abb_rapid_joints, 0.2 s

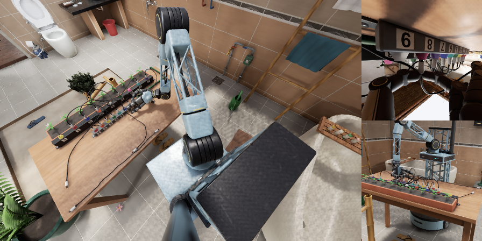R joints 22 54 8 120 -71 -69 -87, 725 85 83, 59 78 -22, -80 61 0, 3, tips 0 -16 157, 30 118 162, 0 10 160, -30 117 164. Torso joints 497. Base. Camera -8 163 831, 39 -30 -87, -61 -79 0
MoveAbsJ [21.8,54.1,8.2,120.4,-71.0,-69.0,-86.6], vmax, fine, tool0;
g_MoveTo 2.8;
Set_thumb [0.0,-15.8,157.3];
Set_index [30.3,118.4,162.1];
Set_middle [0.0,10.2,160.0];
Set_ring [-30.3,117.1,163.6];
Set_torso [497.1];
Set_base [0.0,0.0,0.0];

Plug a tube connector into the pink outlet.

MoveAbsJ [21.8,55.2,8.1,119.9,-71.0,-69.1,-87.0], vmax, fine, tool0;
g_MoveTo 0.0;
Set_thumb [0.0,1.0,147.4];
Set_index [30.3,110.3,168.2];
Set_middle [0.0,-15.8,141.5];
Set_ring [-30.3,110.8,168.0];
